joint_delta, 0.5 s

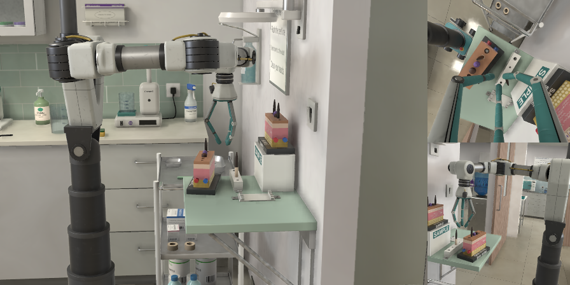R joints 94 11 -97 87 -86 84 -109, 463 110 158, 0 1 -100, 100 8 0, 22, tips 0 -18 199, 15 8 199, -15 9 199. Torso joints 474. Base. Camera 518 -1808 611, -5 97 -23, 100 5 0

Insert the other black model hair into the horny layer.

R453489470413471466606501t500500500i500500500m500500500 B500500500
